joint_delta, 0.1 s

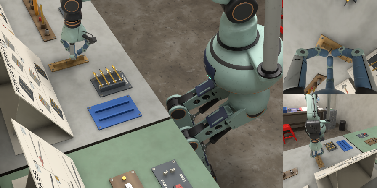R joints 0 37 76 -2 57 -15, 572 -7 833, 0 -2 -100, 96 28 -1, 10, tips 0 -13 133, 12 6 133, -11 7 132. Torso joints 174. Camera 615 1378 2005, -15 -69 -71, -98 18 4

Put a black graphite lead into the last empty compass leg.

R541522463611546528499t500500499i500500500m500500500
